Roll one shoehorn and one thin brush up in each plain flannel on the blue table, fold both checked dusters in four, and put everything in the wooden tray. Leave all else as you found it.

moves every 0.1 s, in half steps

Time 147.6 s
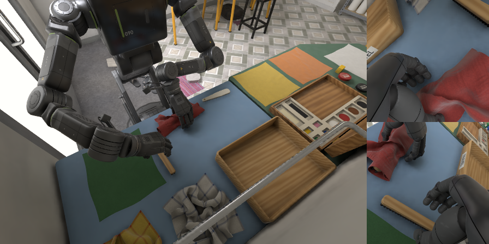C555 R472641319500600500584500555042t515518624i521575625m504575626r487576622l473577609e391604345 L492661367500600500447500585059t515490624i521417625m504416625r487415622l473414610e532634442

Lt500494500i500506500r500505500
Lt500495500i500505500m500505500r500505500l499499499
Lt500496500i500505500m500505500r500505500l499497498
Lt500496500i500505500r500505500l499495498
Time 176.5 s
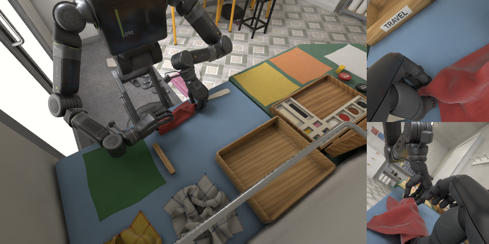C555 R476652361560564547550423540065t515507624i521587625m504586626r487587622l473589609e375636371 L511661388500600500431500573004t516460622i521442625m504441625r487446622l472444609e546633463

R510502508503500497500 Lm500503499
R512502508
R511502510501500496500e506502500
R509500510
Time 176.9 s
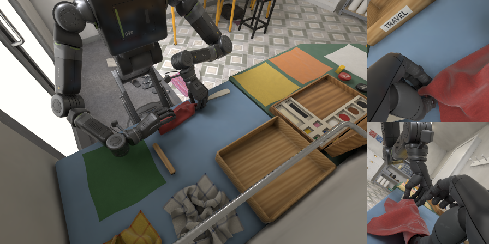C555 R478653363562562548549422539065t515507624i521587625m504586626r487587622l473589609e377637372 L511661388500600500431500573004t516460622i521442625m504441625r487446622l472444609e546633463

R506500506
hold
hold
hold
R498500499t500501500i500498500m500498500r500498500
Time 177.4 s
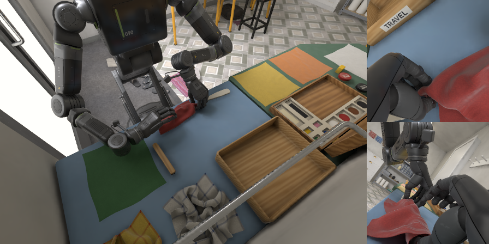C555 R479653364562562548548421539065t515507624i521587625m504586626r487587622l473589609e377637372 L511661388500600500431500573004t516460622i521442625m504441625r487446622l472444609e546633463

R497500497499500504500i500493500m500492500r500493500l500495500
R495500496t500502500i500497500m500496500r500494500l500494500
R497500497497500503500t500507500i500498500m500499499r500495500l500494500
R497500497497500503500t500502500i500498500m500498500l499501500
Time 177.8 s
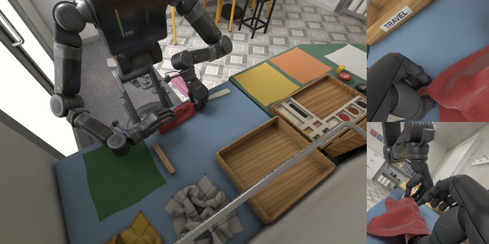C555 R478653363561564548550423539058t515509624i521583625m504582626r487581622l473583609e377636371 L511661388500600500431500573004t516460622i521443625m504441625r487446622l472444609e546633463

R497500497496500505500t500505500i500495500m500495500r500495500l499497500
Rt500504500m500495500
Ri500495500m500496500r500496500
R499498502t500505500l500497500
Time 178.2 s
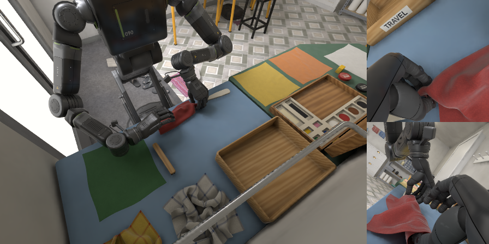C555 R478654363559566547552425541048t515514624i521578625m504577625r487577622l472580609e376636370 L511661388500600500431500573004t516460622i521443625m504441625r487446622l472444609e546633463

Rt500501500i500499500m500499500r500497500l500496500
Rt500506499i500497499m500498499r500495500l500493500
Rt500501500i500499500m500499500r500499500l500498500
Rt500505500i500497500m500498500r500496500l500496500
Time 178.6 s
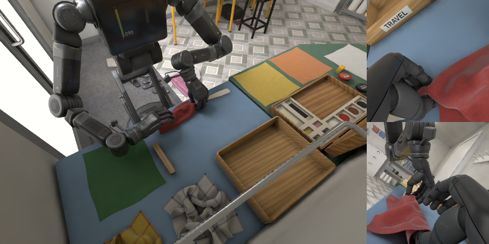C555 R477653363559566547552425541042t515518624i521574625m504575625r487573622l472574610e376636370 L511661388500600500431500573004t516460622i521443625m504441625r487446622l472444609e546633463

R498500499497500501500t500506500i500497500m500498500r500497500
R496500499497500503500i500496500m500497500r500496500l500496500
R496498499496500505500t500506499i500496500m500497500r500497500l500496500
R498498499t500506499i500495500m500496500r500496500l500496500
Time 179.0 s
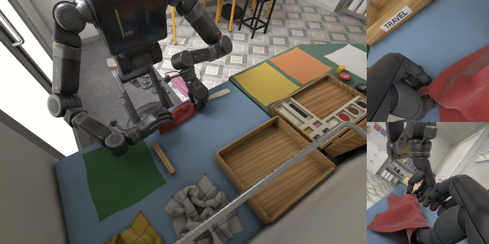C555 R477654362558568545553426542033t515524624i521571625m504572625r487569622l472571610e375635370 L511661388500600500431500573004t516460622i521443625m504441625r487446622l472444609e546633463

R499500497497500503500t501507498i500495499m500496499l500496500
R498500499499500504500t500500501i500498500m500497500l500498500
Rt500500501i500498500m500496500
Ri500500501m500501500r500498500l500499500
